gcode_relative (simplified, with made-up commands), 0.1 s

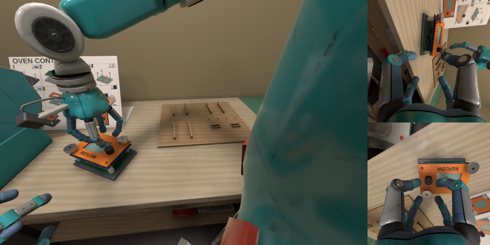R 435 -144 128, 5 2 -100, 87 -49 3, 42, tips 0 -28 123, 27 0 122, 0 27 123, -28 0 123. L 367 14 113, 44 -76 -48, 78 5 63, 66, tips 0 40 123, 40 0 123, 0 -40 123, -40 0 123. Base. Head -55 36. Camera 127 -72 343, 46 -66 -59, -82 -57 0

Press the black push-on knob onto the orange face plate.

T1 G91 G1 X-8.8 Y-2.6 Z16.2 A0.9 B-2.8 C0.0 S50.5
T2 G91 G1 X0.0 Y0.0 Z0.0 A0.0 B0.0 C0.0 S65.9
